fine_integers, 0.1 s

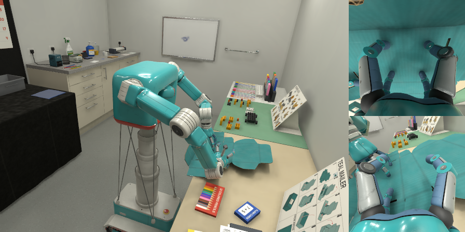R 497 -90 846, 9 98 -15, 54 -17 -82, 100, tips 0 -57 123, 56 0 123, 0 57 123, -57 0 123. L 390 34 798, 18 0 -98, -69 71 -13, 90, tips 0 52 123, 51 0 123, 0 -51 123, -52 0 123. Base. Camera 544 -1134 1511, -28 87 -41, 94 33 5
49654,-9002,84639,-16928,-4302,-5015,10015,0,-5705,12343,5647,0,12349,0,5650,12304,-5660,0,12348,38988,3385,79752,-11319,27541,-1067,8988,0,5194,12348,5144,0,12311,0,-5135,12339,-5161,0,12289,0,0,0

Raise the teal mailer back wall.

48878,-8571,84694,-17101,-4930,-5495,9999,0,-5723,12340,5679,0,12345,0,5681,12338,-5696,0,12343,39341,3513,78455,-11771,28326,-306,9084,0,5190,12353,5189,0,12453,0,-5191,12325,-5135,0,12340,-4,-1,-1
